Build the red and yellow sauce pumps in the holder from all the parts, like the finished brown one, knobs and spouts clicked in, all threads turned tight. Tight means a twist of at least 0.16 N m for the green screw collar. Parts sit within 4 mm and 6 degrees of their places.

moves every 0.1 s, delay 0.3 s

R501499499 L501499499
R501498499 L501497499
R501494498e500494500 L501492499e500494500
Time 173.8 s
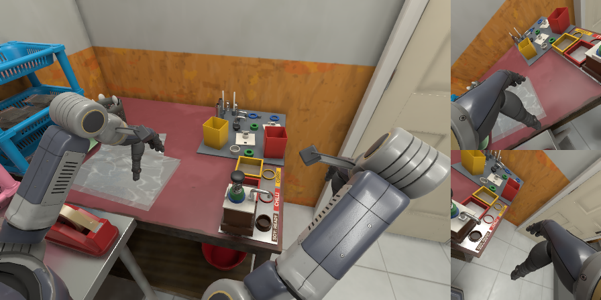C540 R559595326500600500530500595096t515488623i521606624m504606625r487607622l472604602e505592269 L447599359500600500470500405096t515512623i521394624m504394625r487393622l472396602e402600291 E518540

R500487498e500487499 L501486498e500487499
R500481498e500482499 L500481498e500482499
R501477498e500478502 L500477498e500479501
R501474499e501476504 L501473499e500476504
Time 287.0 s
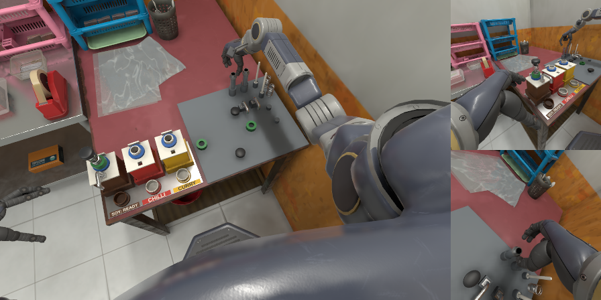C564 R507650411499600500439500579042t515518624i524575625m507576625r491540566l479539560e555602320 L384640273555579526508526404096t515512623i521394624m504394625r487393622l472396602e425622210 E478564

hold
hold
hold
R500499498
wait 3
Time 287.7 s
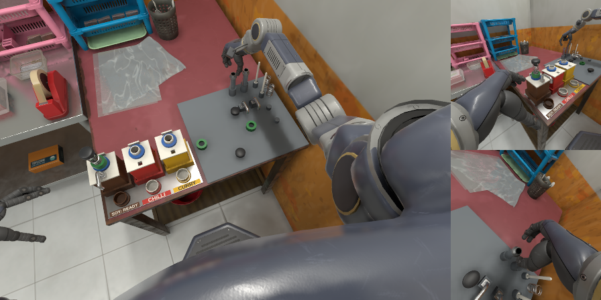C564 R507650411499600500439499579042t515518624i524575625m507576625r491540566l479539560e554602320 L384640273555579526508526404096t515512623i521394624m504394625r487393622l472396602e425622210 E478564

R501506498500500499500t500505500i500496500m500496500
R502512498
R501514498t500505500i500496500m500496500
R501512499500501500500t500504500i500496500m500496500
R501508499t500504500i500496500m500496500
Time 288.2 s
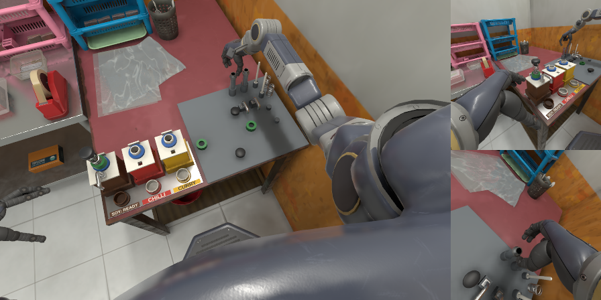C564 R507651410500600500439500579041t515519624i524575625m507575625r491540566l479539560e554602319 L384640273555579526508526404096t515512623i521394624m504394625r487393622l472396602e425622210 E478564

R501503499t500504500i500496500m500496500
Rt500504500i500496500m500496500
Rt500504500i500496500m500496500
Rt500504500i500496500m500496500
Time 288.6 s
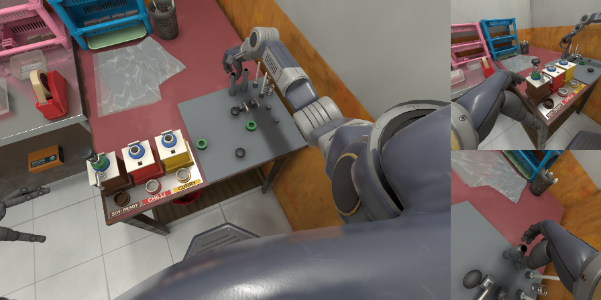C564 R507656410500600500439500580028t515525624i524568625m507569625r491540566l479539560e553603319 L384640273555579526508526404096t515512623i521394624m504394625r487393622l472396602e425622210 E478564

Rt500504500i500496500m500496500
Rt500504500i500496500m500496500
Rt499500500i500496500m500496500
Ri500495500m500501500
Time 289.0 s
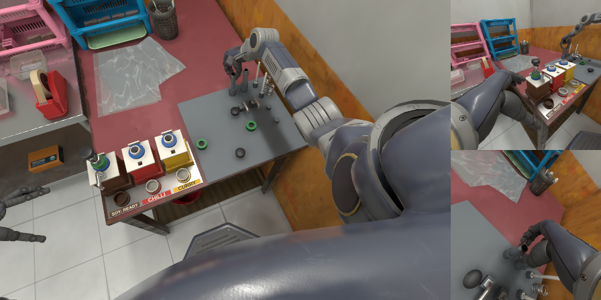C564 R507656410500600500439500580020t515529624i524564625m507565625r491540566l479539560e553603319 L384640273555579526508526404096t515512623i521394624m504394625r487393622l472396602e425622210 E478564

Ri500495500
Rt500502500i500499500m500499500
Rt501508498i499499499m500496499r500500499l500500499
R501496499t502512497i499497499m499494499r500500497l501500497
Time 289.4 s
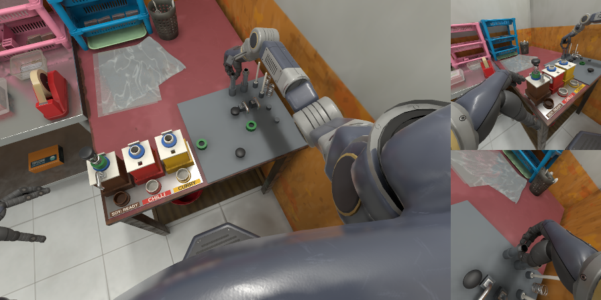C564 R507656410500600500439500580017t515529625i524560626m507562625r491540566l479539560e553603319 L384640273555579526508526404096t515512623i521394624m504394625r487393622l472396602e425622210 E478564

R501491499t502514496i499495498m499494498
R500483499t501509498i499496499m500495498r500500497
R500477499t501507498i499495498r499500497l501500497e506494504
R501473499t501508498
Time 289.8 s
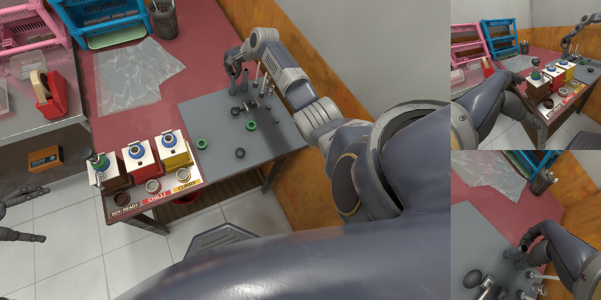C564 R507656410500600500439500580015t515531625i524560626m507562626r491540565l479539559e553603319 L384640273555579526508526404096t515512623i521394624m504394625r487393622l472396602e425622210 E478564

R500471498t501509497m500494497r500500497
R495472494t501511497i499495498r500500497l500500498
R489476488t501511497i499494498l500500498
R481481478m499497499r500501497l500500498
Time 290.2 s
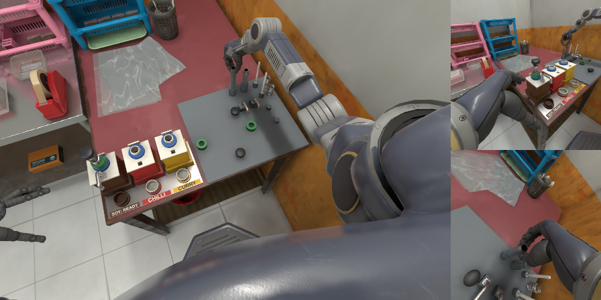C564 R507647410500600500439500580014t515531624i524559625m507562626r490540562l479539556e556602320 L384640273555579526508526404096t515512623i521394624m504394625r487393622l472396602e425622210 E478564

R473484469l500501498
R467485464
R465486462
R465487461i499493498r499501499l500501499
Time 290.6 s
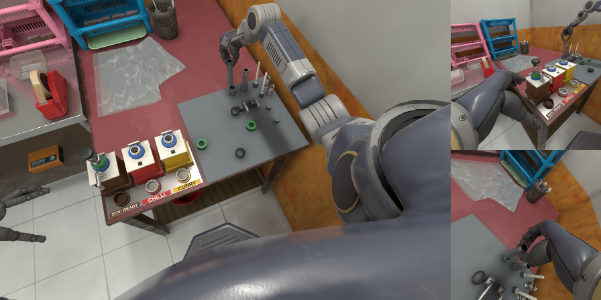C564 R502637405500600500440500580013t515532624i524560625m506560624r490540559l479539553e556602319 L384640273555579526508526404096t515512623i521394624m504394625r487393622l472396602e425622210 E478564

R465487461e491504497
R466487462
R466486462r500502499l500501499
R465486461
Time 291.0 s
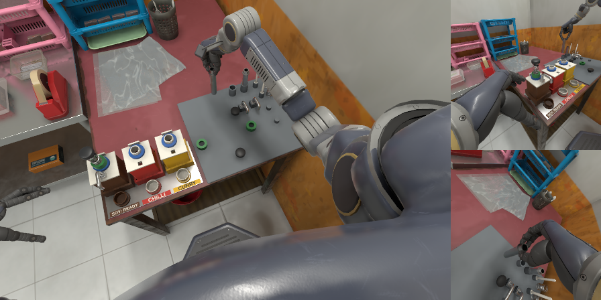C564 R485630386500600500440500580013t515532624i524560625m506560625r490541557l478541552e552608314 L384640273555579526508526404096t515512623i521394624m504394625r487393622l472396602e425622210 E478564

R465486461
R466487461
R466487462e479493507
R466486462500499499500
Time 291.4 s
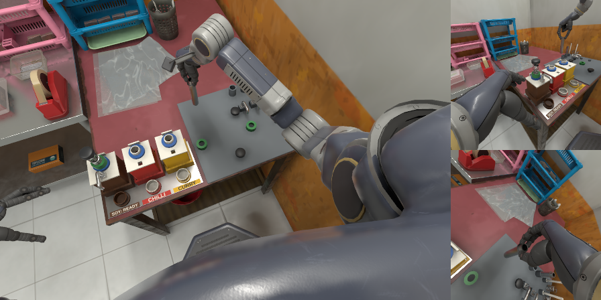C564 R471625371500600500440500580012t515532624i524559625m506560625r490543556l478542551e547608314 L384640273555579526508526404096t515512623i521394624m504394625r487393622l472396602e425622210 E478564

R466486462
R465488461
R466490461
R466493461
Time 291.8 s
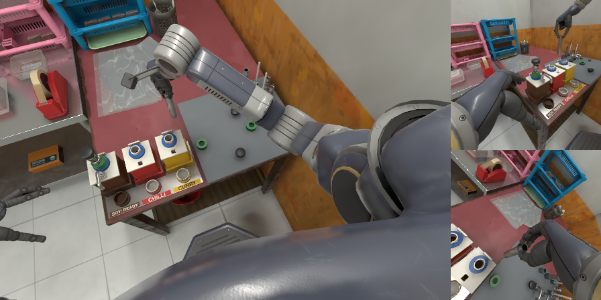C564 R455620354501600500439500579012t515532624i524559625m506560625r490543556l478542550e538606316 L384640273555579526508526404096t515512623i521394624m504394625r487393622l472396602e425622210 E478564

R467496463
R473500469e475492497
R480505476e483495496
R488511485e492501494
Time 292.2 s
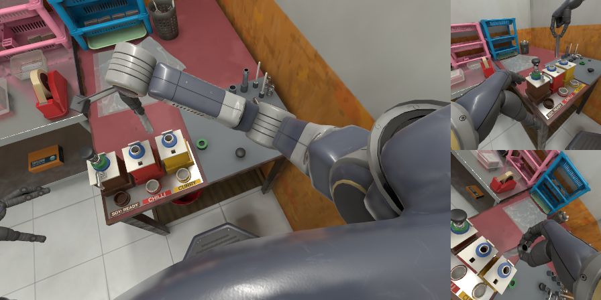C564 R439616337501600500439500579012t515532624i524559625m506560625r490543556l478542550e524603316 L384640273555579526508526404096t515512623i521394624m504394625r487393622l472396602e426622210 E478564

R495515492e499505494
R499511496e501504497
hold
hold
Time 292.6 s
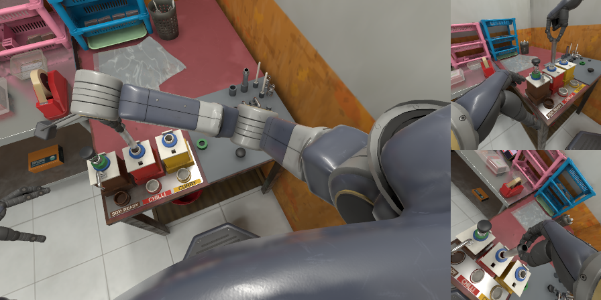C564 R429618327501600500439500579012t515532624i524559625m506561625r490543556l478542550e516601314 L384640273555579526508526404096t515512623i521394624m504394625r487393622l472396602e426622210 E478564

hold
R501499499
hold
hold
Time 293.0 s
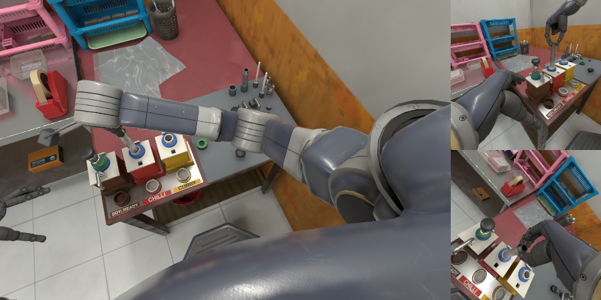C564 R428621326501600500439500579012t515532624i524559625m506561625r490543556l478542550e516602313 L384640273555579526508526404096t515512623i521394624m504394625r487393622l472396602e426622210 E478564

hold
hold
hold
R503499500i498493497
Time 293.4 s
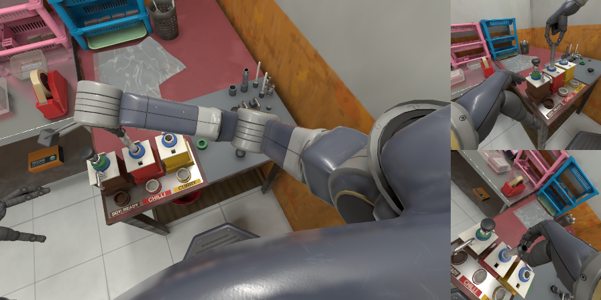C564 R428621326501600500439500579012t515532624i524559625m506561625r490543556l478542550e516602313 L384640273555579526508526404096t515512623i521394624m504394625r487393622l472396602e426622210 E478564

hold
hold
hold
R502496499501501500500
R502495498503501499500
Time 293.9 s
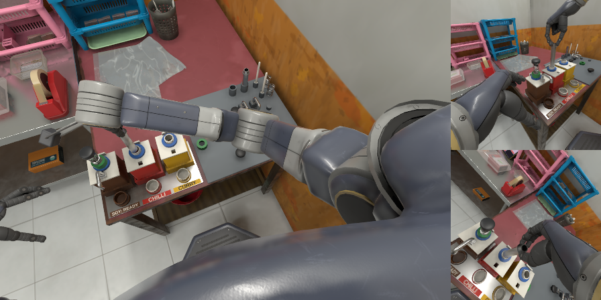C564 R429621326501600500439500579012t515532624i524559625m506561625r490543556l478542550e517602313 L384640273555579526508526404096t515512623i521394624m504394625r487393622l472396602e426622210 E478564

R502496498
R502497499501500500500
hold
hold
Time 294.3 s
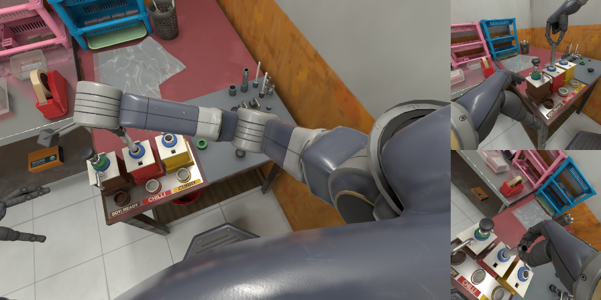C564 R429620326501600502440499580012t515532624i524559625m506561625r490543556l478542550e516602313 L384640273555579526508526404096t515512623i521394624m504394625r487393622l472396602e426622210 E478564

hold
R502499501
R502500503
R502501502
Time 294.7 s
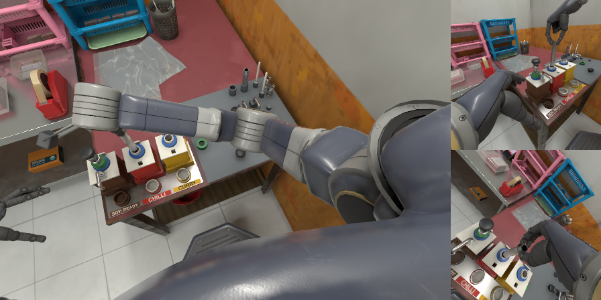C564 R429620326501600503440498580012t515532624i524559625m506561625r490543556l478542550e516602313 L384640273555579526508526404096t515512623i521394624m504394625r487393622l472396602e426622210 E478564

R502501500
hold
hold
hold
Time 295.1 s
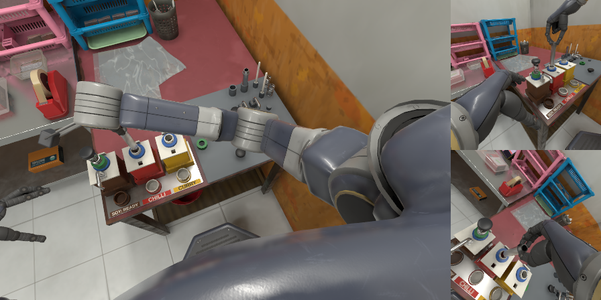C564 R429620326501600503440498580012t515532624i524559625m506561625r490543556l478542550e516602313 L384640273555579526508526404096t515512623i521394624m504394625r487393622l472396602e426622210 E478564

hold
hold
R501500498500499500500
R501501496
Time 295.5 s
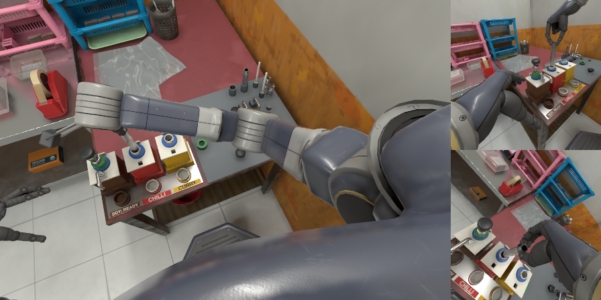C564 R429621326501600503440498580012t515532624i524559625m506561625r490543556l478542550e516602313 L384640273555579526508526404096t515512623i521394624m504394625r487393622l472396602e426622210 E478564

R502501496
R502501498
R501502500
R501503500
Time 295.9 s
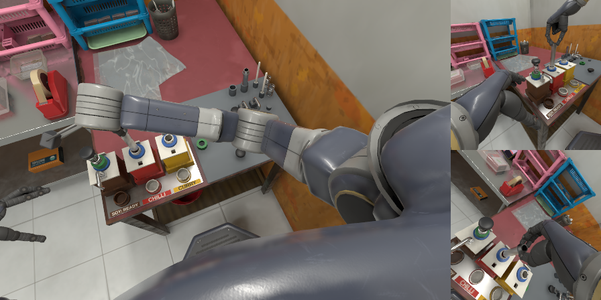C564 R429621326502600503439498579012t515532624i524559625m506561625r490543556l478542550e517602313 L384640273555579526508526404096t515512623i521394624m504394625r487393622l472396602e426622210 E478564

R501505499
R500505499501500499500
R500503499
hold
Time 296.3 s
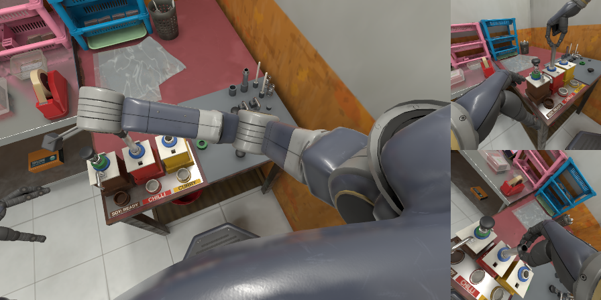C564 R429623326502600503439498579012t515532624i524559625m506561625r490543556l478542550e517603312 L384640273555579526508526404096t515512623i521394624m504394625r487393622l472396602e426622210 E478564

R502499499
hold
R502501499
R501513499
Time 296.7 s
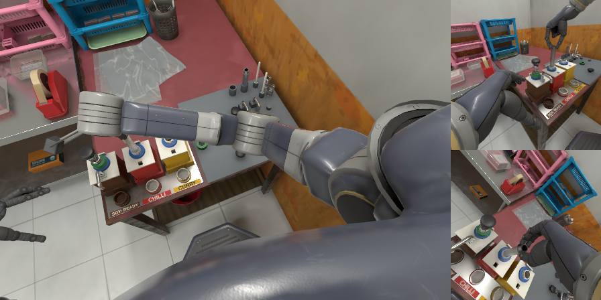C564 R429625325503600504439498579012t515532624i524559625m506561625r490543556l478542550e517603312 L384640273555579526508526404096t515512623i521394624m504394625r487393622l472396602e426622210 E478564

R500525499501500499500
R500530499
R500530499500500500500
R501530499e506506495
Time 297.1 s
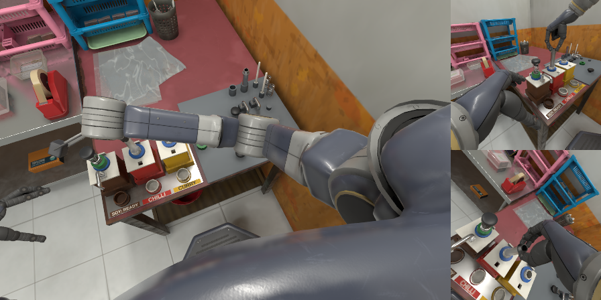C564 R429629325503600504439499579012t515532624i524559625m506561625r490543556l478542550e517604311 L384640273555579526508526404096t515512623i521394624m504394625r487393622l472396602e426622210 E478564

R501529499
R501518500
R501507499t500510497m501495498
hold
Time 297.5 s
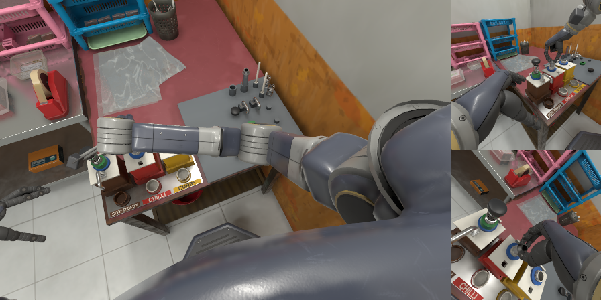C564 R428643325504600504439499579012t515532624i523558625m506561625r490543556l478542550e520608308 L384640273555579526508526404096t515512623i521394624m504394625r487393622l472396602e426622210 E478564

hold
R501501500
hold
hold
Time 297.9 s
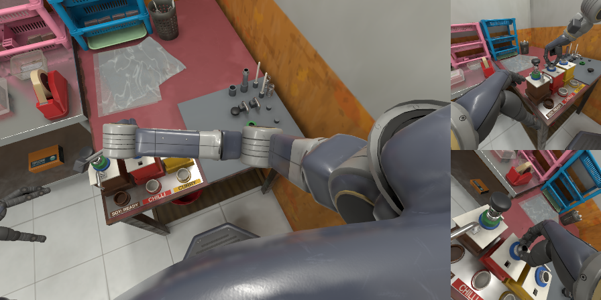C564 R428647325503600505439498579012t514532624i523558624m506561625r490543556l478542550e521609307 L384640273555579526508526404096t515512623i521394624m504394625r487393622l472396602e426622211 E478564

Rt500508498i499497499m500497499
Rt500503500i500499500m500499500
R502499499t500499500i500501500m500501500
R502497499t500498500i500502500m500502500
R502489500t500497500i500503500m500503500
R504480502t500496500i500504500m500504500
R509479507500501500500t500489500i500514501m500512500r500498504l500498504
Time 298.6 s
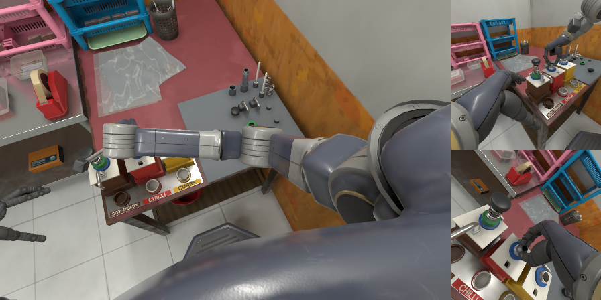C564 R428646325504600504439499579015t514530625i524559625m507562625r490543556l478542550e521609307 L384640273555579526508526404096t515512623i521394624m504394625r487393622l472396602e426622210 E478564

R515484513500502500500t501490500i500514501m500511500r500499503l500499503
R524492522500504500500r500498507l501498506
R532499530499505501500r500500504l501499502
R537501535499506501500i500502500r500500504l501498503e528507502
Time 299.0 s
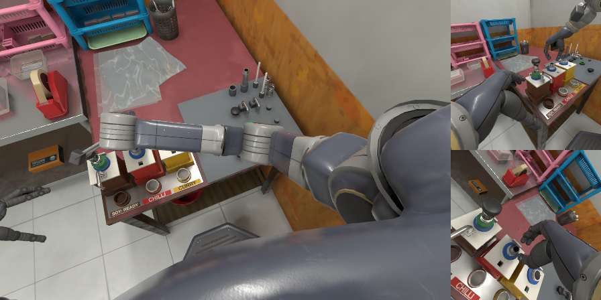C564 R431639328504600505440499580030t514523625i523568625m507570625r490542558l478541552e521608308 L384640273555579526508526404096t515512623i521394624m504394625r487393622l472396602e426622211 E478564

R540502537500506500500r500500502l501499503e528506501
R540503537500506500500r500500502e526506498
R539503537500507501500r500500502e524505497
R539503538500507501500r500499501l500500501
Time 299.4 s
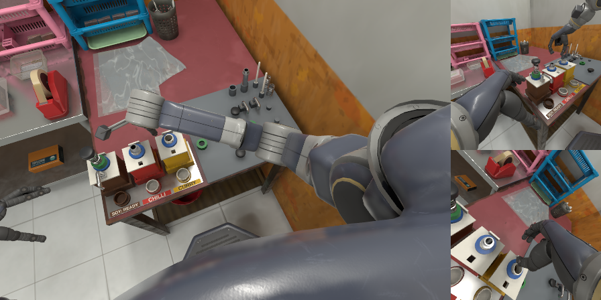C564 R447639344503600503447499585042t515518625i523575626m507575625r490541563l479539557e534612309 L384640273555579526508526404096t515512623i521394624m504394625r487393622l472396602e426622210 E478564

R540503538499506500500r500499501
R540503538499506500500r500499501
R540503538500507501500
R540503537500507501500l500501501e516498502
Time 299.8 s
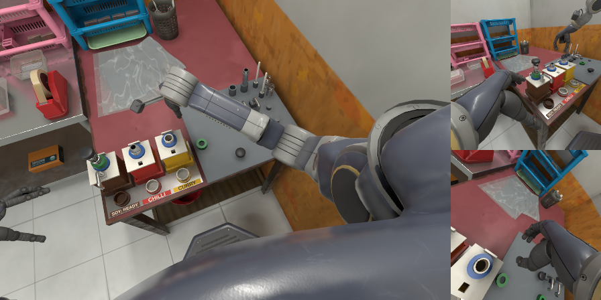C564 R462640359502600502455499589042t515518625i523576626m507575625r490541565l479538559e542613308 L384640273555579526508526404096t515512623i521394624m504394625r487393622l472396602e425622210 E478564

R540503537500506500500e515495504
R539502537500506500500e512495505
R539503538500507501500e511494506
R540503538500507501500e510493508
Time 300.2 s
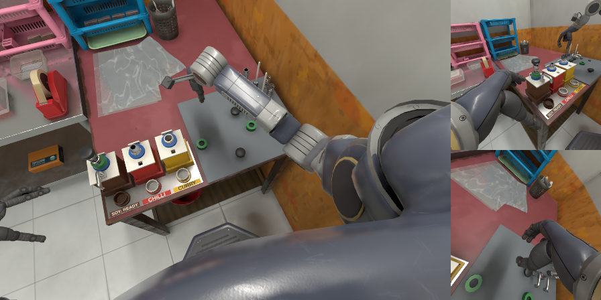C564 R479642376502600501464500593042t515518625i523576626m507575625r490540566l479539560e549613307 L384640273555579526508526404096t515512623i521394624m504394625r487393622l472396602e425622210 E478564

R540502537501506501500e509491510
R539503537501506501500
R539503537500506501500
R538503536500506500500
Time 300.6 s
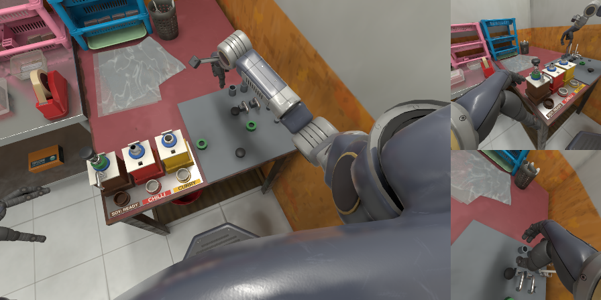C564 R497643393501600500474500597042t515518625i523576626m507575625r490540566l479539560e554611310 L384640273555579526508526404096t515512623i521394624m504394625r487393622l472396602e425622210 E478564

R535504533501506500500
R526508524501505501500
R517511515
R508508507500501500500
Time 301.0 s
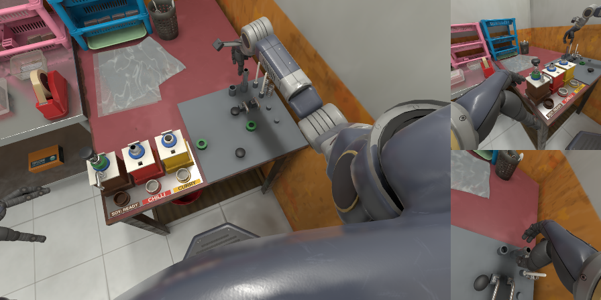C564 R513645410500600500483500598042t515518625i523576626m507575625r490540566l479539560e557605316 L384640273555579526508526404096t515512623i521394624m504394625r487393622l472396602e425622210 E478564

hold
R500500499
hold
hold
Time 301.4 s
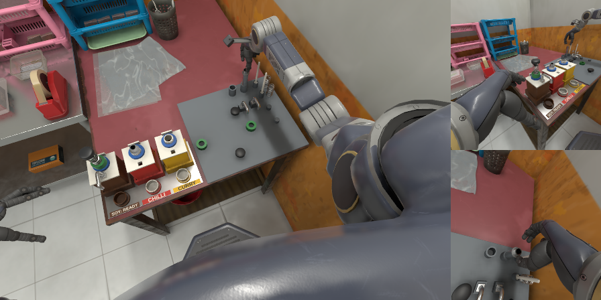C564 R520649416499600500486500599042t515518625i523576626m507575625r490540566l479539560e557602319 L384640273555579526508526404096t515512623i521394624m504394625r487393622l472396602e425622210 E478564

R501499499
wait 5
R500499498
hold
R500500499
hold
hold
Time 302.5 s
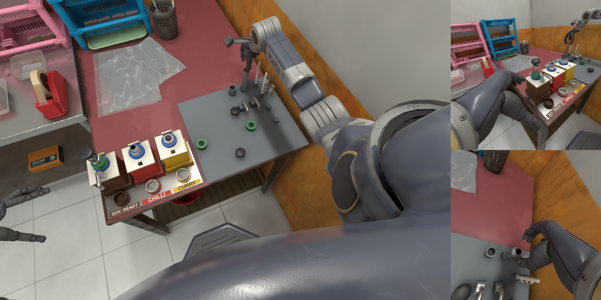C564 R520649416500600500486500599042t515518625i523576626m507575625r490540566l479539560e557602319 L384640273555579526508526404096t515512623i521394624m504394625r487393622l472396602e425622210 E478564

R501506498501501500500t500506500i500495500m500495500
R502513497
R502514497i500495500m500495500
R501512499t500505500i500494500m500495500
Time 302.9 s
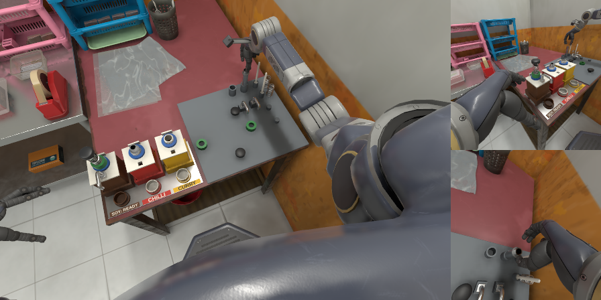C564 R519649416500600500486500599042t515518625i523576626m507575625r490540566l479539560e557602319 L384640273555579526508526404096t515512623i521394624m504394625r487393622l472396602e425622210 E478564

R501508499t500504500i500495500m500495500
R500504499t500505500i500494500m500495500
Rt500505500i500494500m500495500
Rt500505500i500494500m500495500
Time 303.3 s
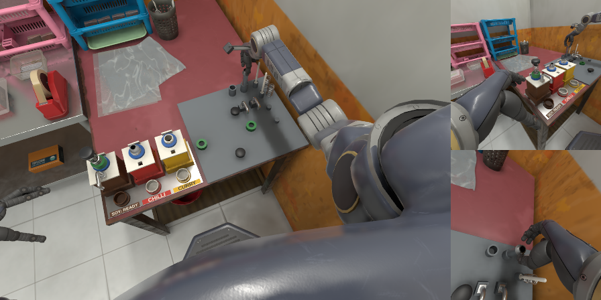C564 R520655416500600501487499599030t515524625i523570626m507569625r490540566l479539560e556604317 L384640273555579526508526404096t515512623i521394624m504394625r487393622l472396602e425622210 E478564

Rt500505500i500494500m500495500
Rt499500500i500494500m500495500
R501500499i500494500m499500500
Rt500506498i500498499m500499499
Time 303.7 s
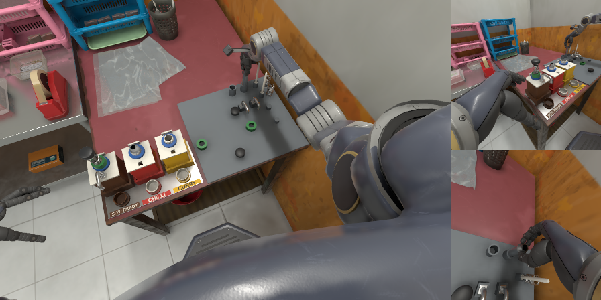C564 R520656416500600501487499599017t515530625i524562626m507563625r490540566l479539560e556604317 L384640273555579526508526404096t515512623i521394624m504394625r487393622l472396602e425622210 E478564

Rt501512497i499498499m500498499r500500498l500500498
Rt502513496i499498498m500496498r500500497l501500497
Rt501510497
R501499499t501509498i499496498r500500497l501501497
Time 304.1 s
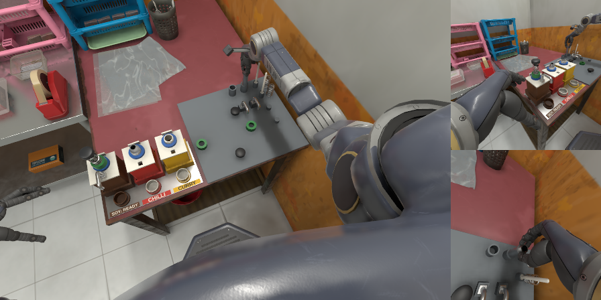C564 R520656416500600501487499599015t515529625i524558626m506561625r490540566l479539560e556604317 L384640273555579526508526404096t515512623i521394624m504394625r487393622l472396602e425622210 E478564

R501495499m500494498r500500497
R500490499l500500498
R500483499r500500497l500500498e504495504
R500477499
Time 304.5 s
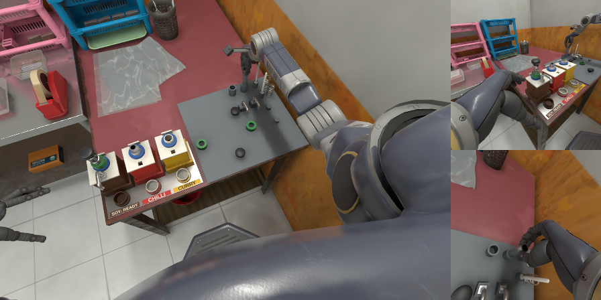C564 R520656416500600501487499599014t515531624i524559625m506562625r490540563l479540557e556604317 L384640273555579526508526404096t515512623i521394624m504394625r487393622l472396602e425622210 E478564

R501473499t502510497r500501497l500501498
R500471498t502511497i499495499m499493497l500501498
R495472494500499500500t502512497r500501498l500501498
R490476487500498500500i499494498m499492497l500501498
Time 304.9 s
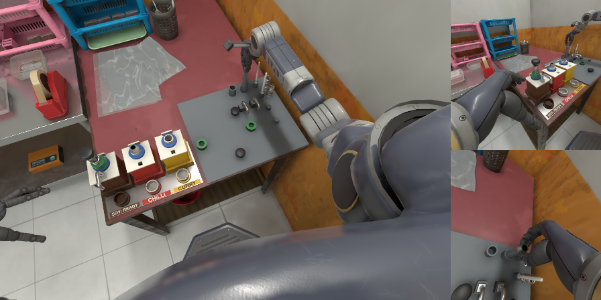C564 R520650415500600501487499599014t515531625i523559625m507562626r490540559l479540554e557603318 L384640273555579526508526404096t515512623i521394624m504394625r487393622l472396602e425622210 E478564

R482480477500496500500r499501499
R474484468499494500500
R470486462499493500500e500509491
R467487459500492500500r500501499
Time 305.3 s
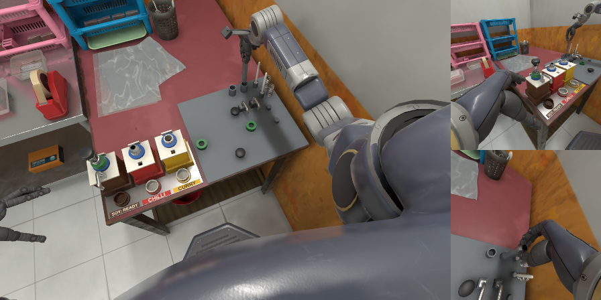C564 R516638411500600501485499599013t516532624i523559626m506562626r490541557l478542552e559604317 L384640273555579526508526404096t515512623i521394624m504394625r487393622l472396602e425622210 E478564

R467487459500492500500
R466487459499492500500
R466487459499492500500
R466487459499492500500e492503499
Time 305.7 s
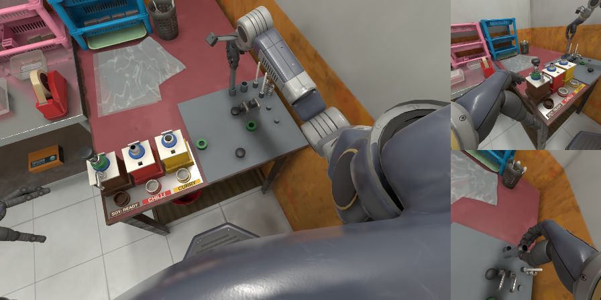C564 R505632397500600501476499597013t516532625i523559625m506561626r490542556l478542551e558607313 L384640273555579526508526404096t515512623i521394624m504394625r487393622l472396602e425622210 E478564

R467487460500492499500e492501501
R467487459500492500500e489500502
R468487459499492500500e487499503
R468487459499492500500e485498505
